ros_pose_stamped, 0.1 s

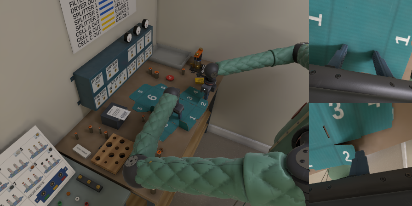R 597 -415 42, 0 -1 -100, -2 -100 1, 0. L 688 -197 17, 0 -30 -95, -100 2 0, 60. Camera 232 676 1034, 41 -60 -69, -81 -58 1
right_pose: {position: {x: 0.5965, y: -0.4146, z: 0.0415}, orientation: {x: 1.000, y: -0.011, z: -0.002, w: 0.003}}
right_gripper: {position: 0.0000}
left_pose: {position: {x: 0.6879, y: -0.1970, z: 0.0171}, orientation: {x: 0.693, y: -0.705, z: 0.109, w: 0.110}}
left_gripper: {position: 0.0601}

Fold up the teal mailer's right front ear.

right_pose: {position: {x: 0.5974, y: -0.3970, z: 0.0531}, orientation: {x: 1.000, y: -0.011, z: -0.001, w: -0.004}}
right_gripper: {position: 0.0003}
left_pose: {position: {x: 0.6862, y: -0.1987, z: 0.0067}, orientation: {x: 0.692, y: -0.705, z: 0.110, w: 0.111}}
left_gripper: {position: 0.0602}
